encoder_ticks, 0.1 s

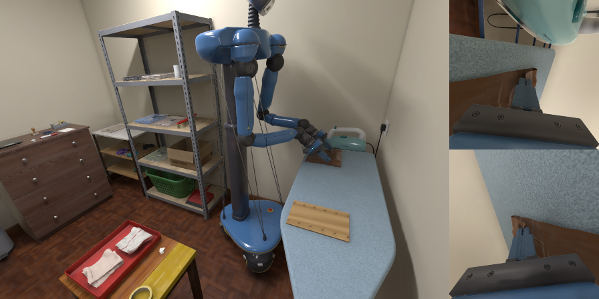R joints -44 -8 101 -39 -58 -36, 473 -2 908, 78 1 -63, -63 -1 -78, 2. L joints -14 -21 112 -17 -42 -67, 468 166 909, 78 2 -63, 63 1 78, 2. Torso joints 770. Base. Camera 535 -1164 1476, -50 76 -41, 85 52 -8
1549,1955,3198,1606,1394,1634,2,1892,1807,3322,1851,1569,1282,2,770,0,0,2048

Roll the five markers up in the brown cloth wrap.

1548,1957,3201,1629,1373,1617,4,1889,1808,3327,1861,1538,1272,3,770,0,0,2048
